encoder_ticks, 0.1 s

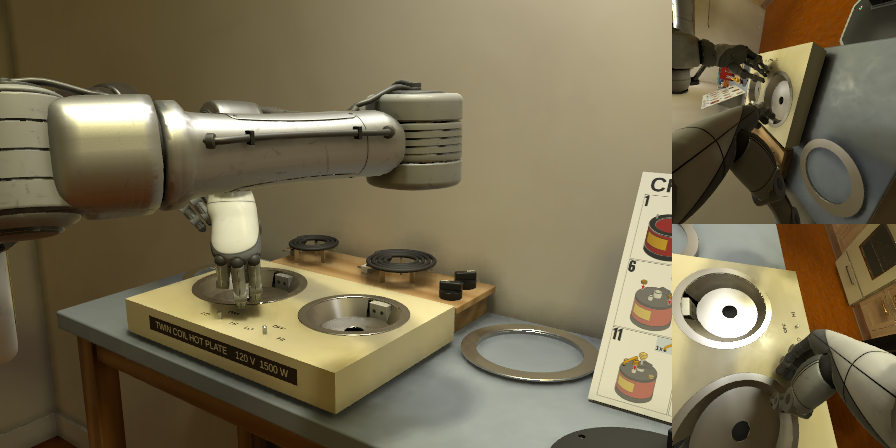R joints 84 34 -74 102 -86 96 31, 480 2 92, 27 37 -89, -54 -71 -46, 28, tips 15 28 134, 26 73 135, 7 73 135, -11 43 71. L joints 50 87 -47 131 94 -49 -59, 569 289 147, 57 6 -82, 18 96 19, 104, tips 6 39 115, 25 -141 113, 6 -142 114, -11 -141 111. Torso joints 634. Base. Camera -81 -773 412, 67 70 -23, 72 -70 -2
2998,2435,1206,3211,1066,3138,2403,28,15,28,134,26,73,135,7,73,135,-11,43,71,2620,3039,1518,3539,3116,1495,1381,104,6,39,115,25,-141,113,6,-142,114,-11,-141,111,634,0,0,2048

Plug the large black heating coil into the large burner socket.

3011,2446,1218,3222,1085,3149,2408,28,15,28,134,26,74,135,7,73,135,-11,44,71,2627,3028,1517,3535,3112,1490,1396,104,7,31,121,25,-131,122,6,-131,122,-11,-130,120,634,0,0,2048
